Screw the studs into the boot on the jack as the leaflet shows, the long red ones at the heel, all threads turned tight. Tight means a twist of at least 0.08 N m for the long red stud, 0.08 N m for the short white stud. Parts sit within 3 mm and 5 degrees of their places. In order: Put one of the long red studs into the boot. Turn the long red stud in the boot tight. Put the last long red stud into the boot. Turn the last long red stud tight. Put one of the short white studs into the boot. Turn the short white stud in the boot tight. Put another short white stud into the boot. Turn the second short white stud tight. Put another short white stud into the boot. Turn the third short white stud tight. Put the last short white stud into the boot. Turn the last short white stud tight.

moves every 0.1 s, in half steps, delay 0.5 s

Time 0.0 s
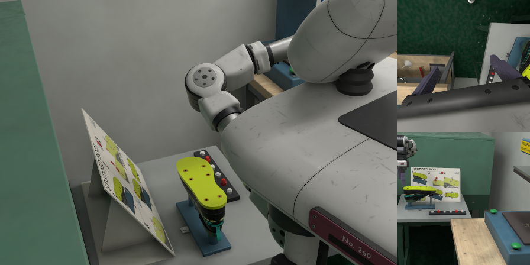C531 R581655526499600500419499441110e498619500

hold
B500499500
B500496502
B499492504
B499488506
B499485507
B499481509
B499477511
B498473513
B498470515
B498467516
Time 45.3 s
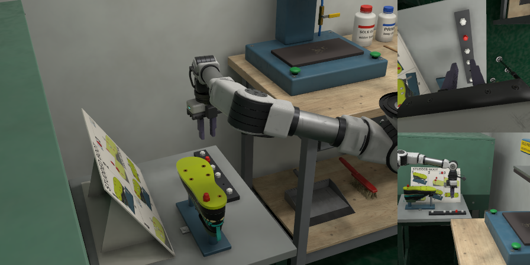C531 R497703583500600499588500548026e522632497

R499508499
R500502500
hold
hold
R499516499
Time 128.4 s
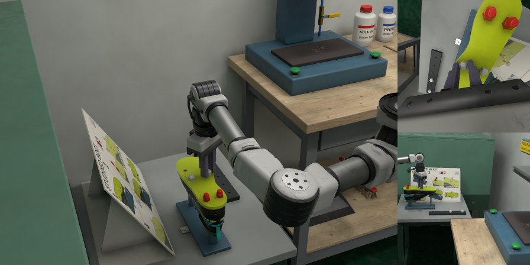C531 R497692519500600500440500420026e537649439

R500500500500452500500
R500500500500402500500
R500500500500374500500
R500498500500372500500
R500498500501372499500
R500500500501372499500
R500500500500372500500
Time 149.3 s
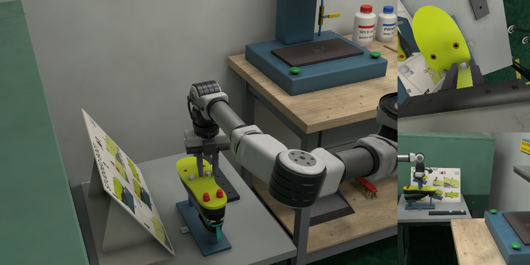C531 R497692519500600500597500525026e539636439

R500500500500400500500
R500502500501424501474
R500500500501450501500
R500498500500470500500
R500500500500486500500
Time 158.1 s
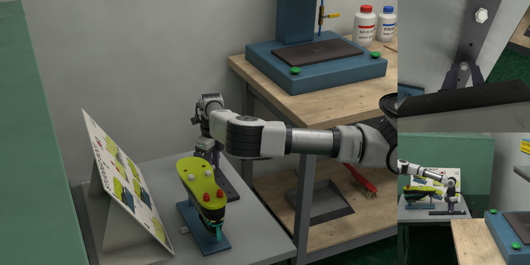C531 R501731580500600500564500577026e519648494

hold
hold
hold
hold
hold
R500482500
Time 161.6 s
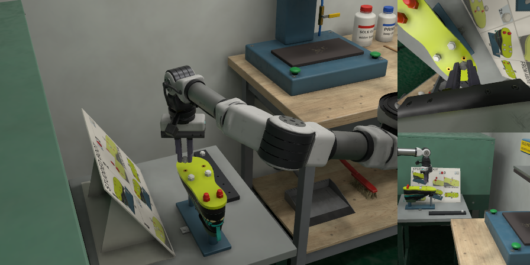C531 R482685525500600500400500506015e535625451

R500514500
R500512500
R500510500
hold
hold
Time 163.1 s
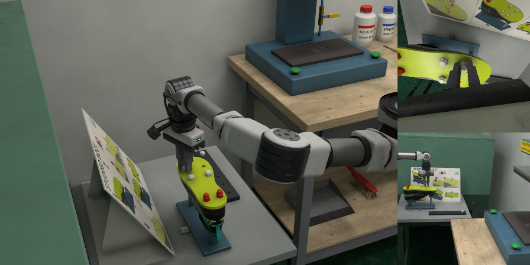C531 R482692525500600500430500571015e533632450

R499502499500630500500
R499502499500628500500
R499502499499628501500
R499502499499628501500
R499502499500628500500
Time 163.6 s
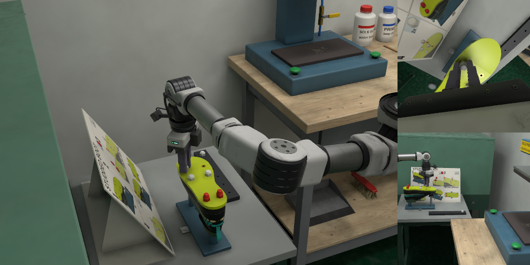C531 R482692525500600500544500590015e532637449

R499502499500628500500
R499502499500628503500
R499502499500628503500
R499502499499628501500
R499502499499628501500
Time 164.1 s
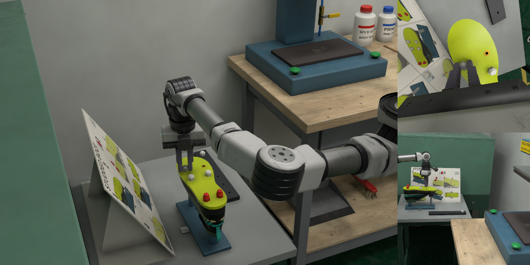C531 R482692525500600500600500499015e531641449

R499502499499628501500
R499502499499624501500
R499502499499604501500
R500502497500578500511
R500502497500550500500
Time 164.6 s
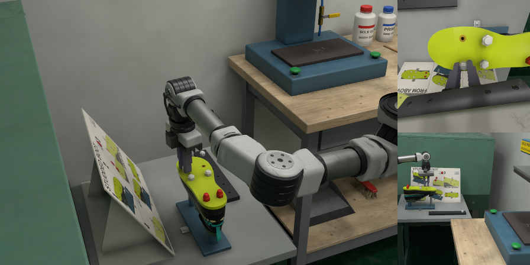C531 R482692525500600500543500410015e531644449

R500502497499530501500
R499502499499514501500
hold
hold
R500498500500500500500
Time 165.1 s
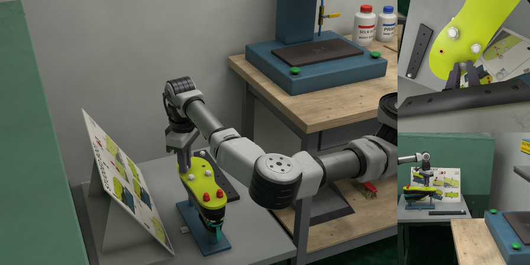C531 R482692525501600500456501410015e530646449

hold
hold
hold
R500500500500450500500e502508496
R500500500500400500500
R500500500500374500500
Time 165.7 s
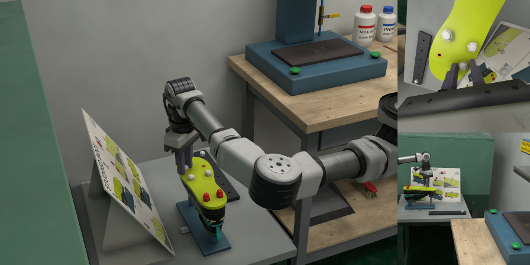C531 R482692525500600500448500415026e530646449

R500500500501372499500
R500500500501372499500
R500500500500372500500
R501500501500372500500
R501500501500372500500
R500500500501372499500
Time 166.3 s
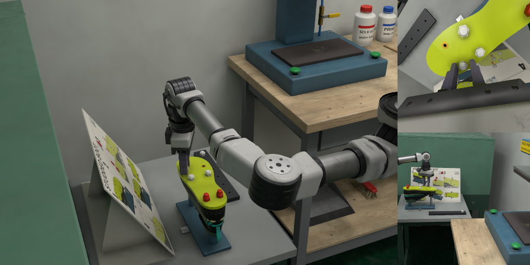C531 R482692525500600500500500400026e530646449

R500500500501372499500
R500500500501372499500
R500500500500372500500e501490501
R500498500500372500500
R500500500500372500500
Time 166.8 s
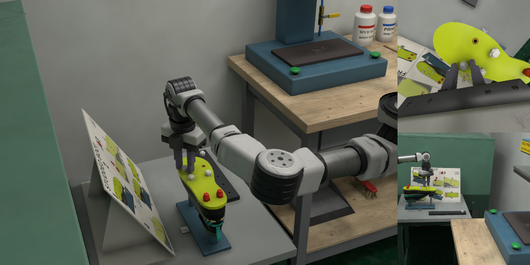C531 R482692525500600500585500447026e531643449

R500500500500372500500
R500500500500372500500
R500500500501372499500
R500500500501372499500
R500500500500372500500
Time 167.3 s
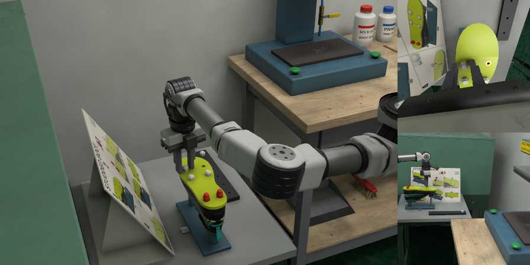C531 R482692525500600500585500553026e531640449

R501498501500372500500e503482503
R501498501500372500500
R500500500501376499500
R500500500501396499500
R500500500500422500474
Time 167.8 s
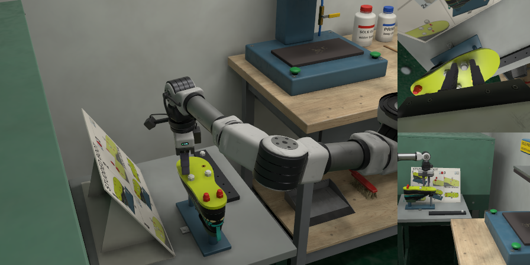C531 R482692525500600500489500599026e532635449

R500500500500450500500
R500500500500470500500
R500500500500486500500
hold
hold
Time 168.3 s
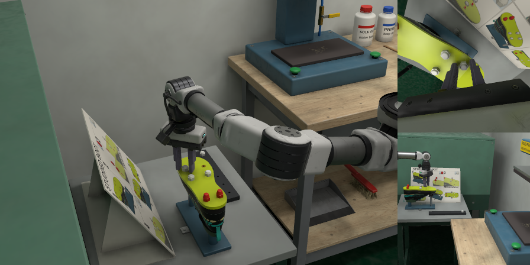C531 R482692525500600500404500528026e533629450

hold
hold
hold
R500500500500550500500
R500500500500600500500
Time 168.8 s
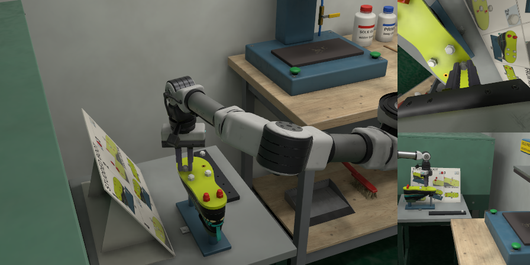C531 R482692525500600500400500502015e534627451

R500500500500626500500
R500500500500626500500
R500500500500628500500
R500500500499628501500e494528497
R500500500499628501500
R500500500500628500500
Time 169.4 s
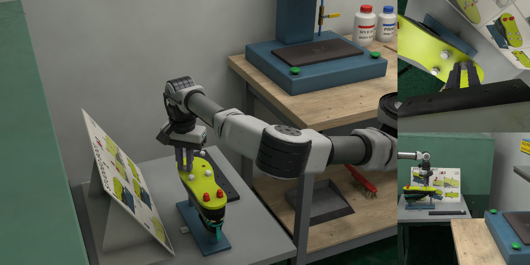C531 R482692525500600500406500535015e533629450

R500500500500628500500
R499500499501628501500
R499500499501628501500
R499500499499628501500
R499500499499628501500
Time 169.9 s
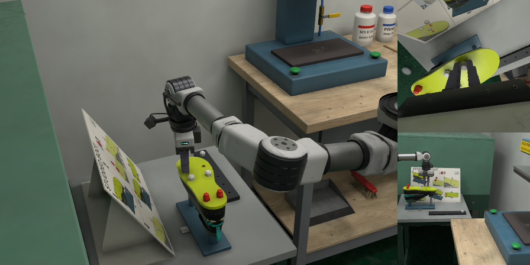C531 R482692525500600500501500600015e532636450

R499500499501628501500
R499500499501628501500
R499500499500628503500
R499500499500628503500
R499500499499628501500
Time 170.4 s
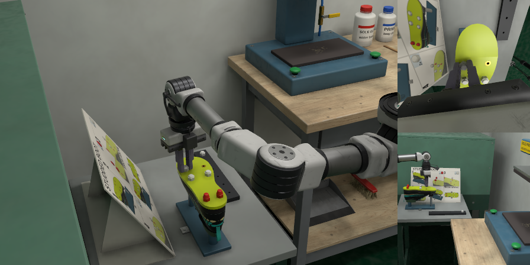C531 R482692525500600500585500552015e531640449

R499500499499628501500
R499500499500628503500
R499500499500628503500
R499500499500624503500
R499500499499604501500
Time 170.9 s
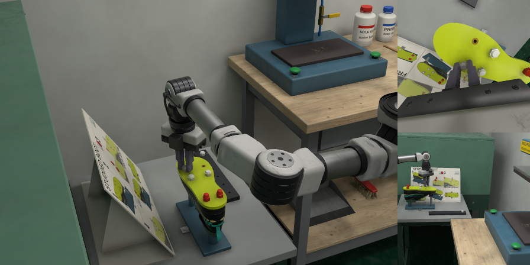C531 R482692525500600500578500437015e531644449

R499500499499578501511
R499500499500550500500
R499500499500530500500
R499500499500514500500
R500500500
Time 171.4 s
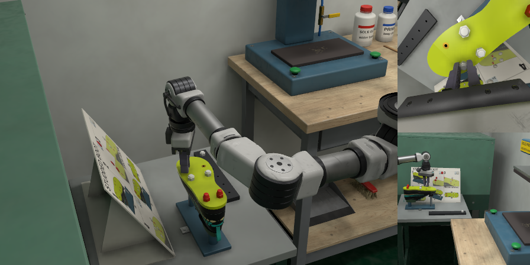C531 R482692525500600500489500401015e530646449

hold
hold
hold
hold
R500500500500452500500e499506501
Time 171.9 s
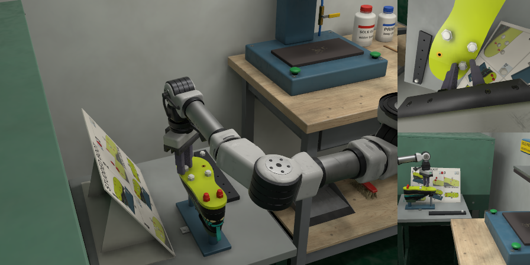C531 R482692525501600500448501415026e530647449

R500500500500402500500
R500500500500374500500
R500500500500372500500
R500500500500372500500
R500500500500372500500
R500500500501372499500
R500500500501372499500
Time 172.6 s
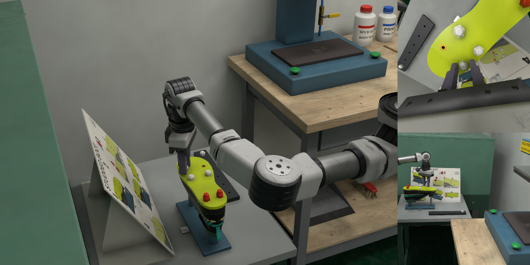C531 R482692525500600500478500403026e530647449

R500500500501372499500
R500500500500372500500
R500500500500372500500e500490503
R501500501500372500500
R501500501501372499500
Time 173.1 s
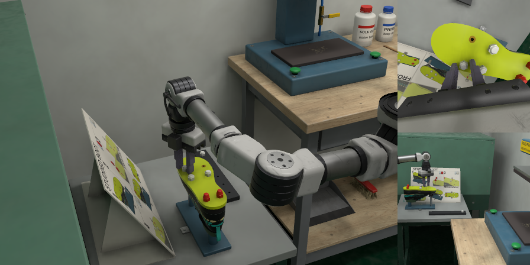C531 R482692525500600500584500446026e531644449

R500500500501372499500
R500500500500372500500
R500500500500372500500
R500498500500372500500
R500500500501370499500e504486499
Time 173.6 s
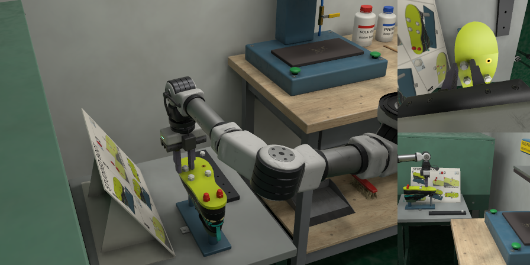C531 R482692525500600499585500553026e531641449

R500500500501372499500
R500500500500372500500
R500500500500372500500
R501500501500376500500
R500500500501396499500
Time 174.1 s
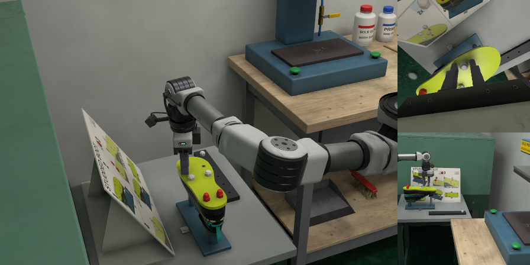C531 R482692525500600500489500599026e532636449

R500500500501422499474
R500500500500450500500e500496503
R500500500500470500500
R501500501500486500500
R500500500
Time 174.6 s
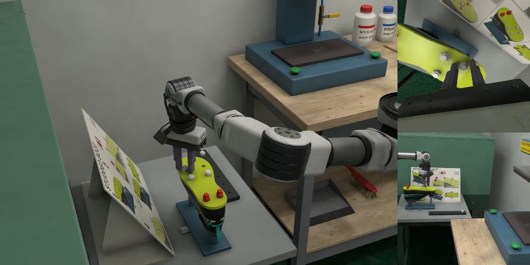C531 R482692525500600500406500535026e533631450

hold
hold
hold
hold
R500500500500550500500
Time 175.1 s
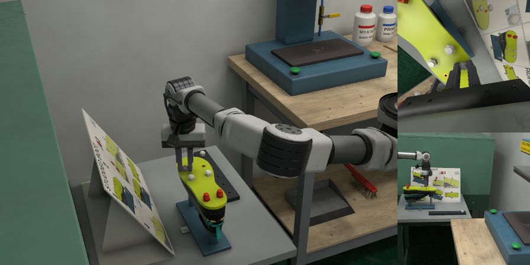C531 R482692525500600500400500502015e534629450

R500500500500600500500
R500500500499626501500
R500500500499628501500
R500500500499628501500
R500500500500628500500
R499500499500628500500
R499500499501628501500
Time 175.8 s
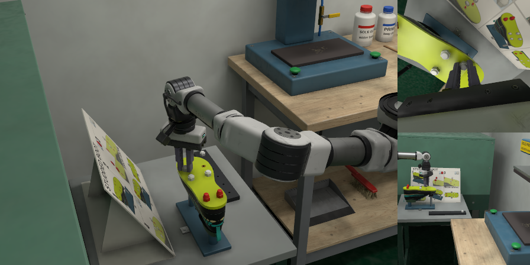C531 R482692525500600500406500534015e533631450

R499500499501628501500
R499500499500628503500
R499500499500628503500
R499500499500628500500
R499500499500628500500
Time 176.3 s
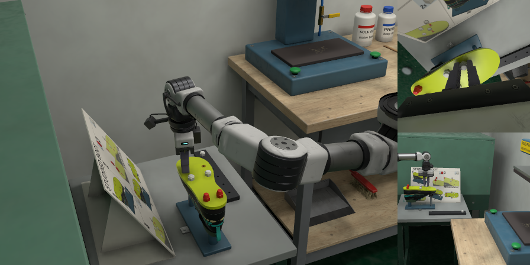C531 R482692525501600500490501599015e532636450

R499500499499628501500
R499500499499628501500
R499500499499628501500
R499500499500628503500e497518500
R499500499501628501500
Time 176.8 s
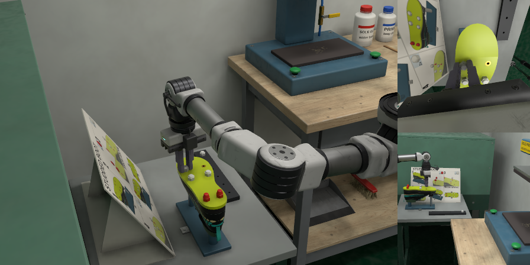C531 R482692525500600500591500542015e531640449

R499500499501628501500
R499500499500628503500
R499500499500628503500
R499500499500624503500
R499500499499604501500
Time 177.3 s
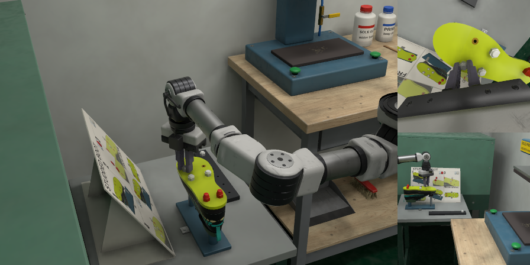C531 R482692525500600500584500446015e531644449

R499500499500578500511
R499500499500550500500
R499500499499530501500
R499500499500514503500
hold
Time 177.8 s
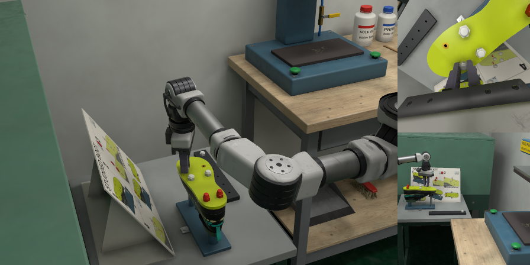C531 R482692525500600500479500402015e530647449

hold
hold
hold
hold
R500500500500450497500
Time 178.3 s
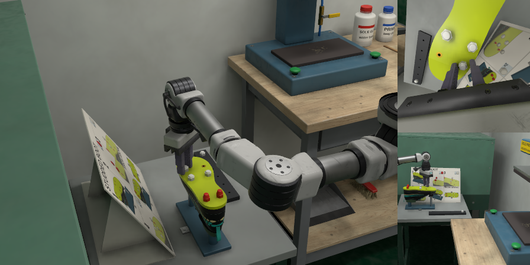C531 R482692525500600500448500415026e530647449

R500500500500400497500
R500500500500374500500e500498500
R500500500500372500500
R500500500500372500500
R500500500500372500500
R500500500500372500500
R500500500501372499500
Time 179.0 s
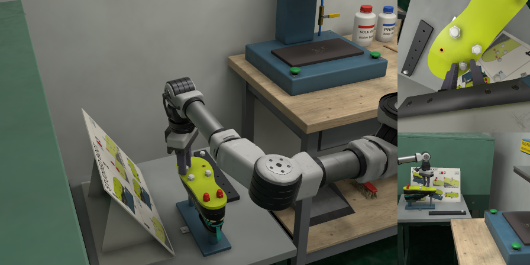C531 R482692525500600500478500402026e530646449

R500500500501372499500
R500500500501372499500
R500500500500372500500
R500500500500372500500
R501498501500372500500
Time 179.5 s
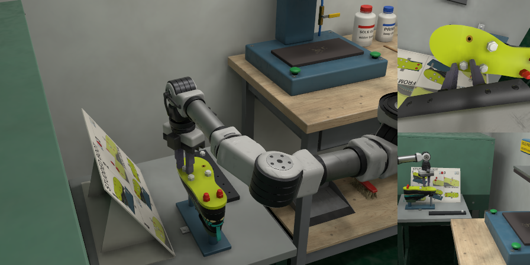C531 R482692525499600500578500438026e530644449

R500498500500372500500e501490501
R500500500501372499500
R500502500501372499500
R500500500500372500500
R500498500500372500500
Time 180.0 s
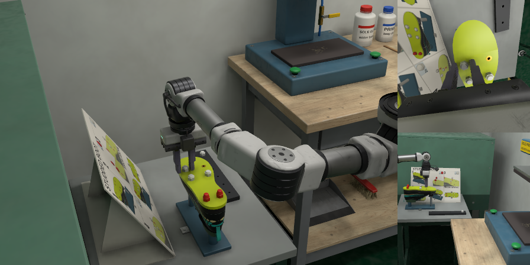C531 R482692525500600499590500543026e531641449

R501500501500372500500
R500500500500372500500
R500500500501372499500
R500500500501376499500e504484502
R500500500500396500500
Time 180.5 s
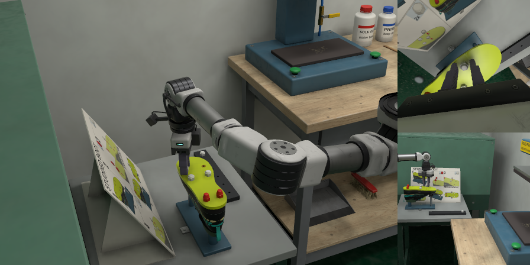C531 R482692525500600500511500599026e532637449

R501500501500422500474
R501500501500450500500
R500500500500470500500
R499500499500486500500
hold
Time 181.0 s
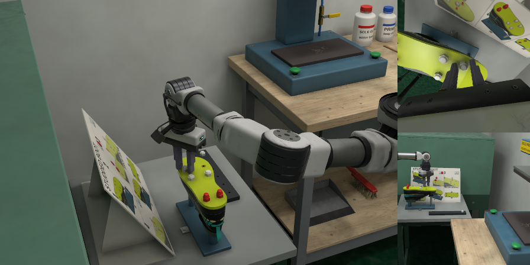C531 R482692525500600500410500544026e533631450

R500500500
hold
hold
hold
hold
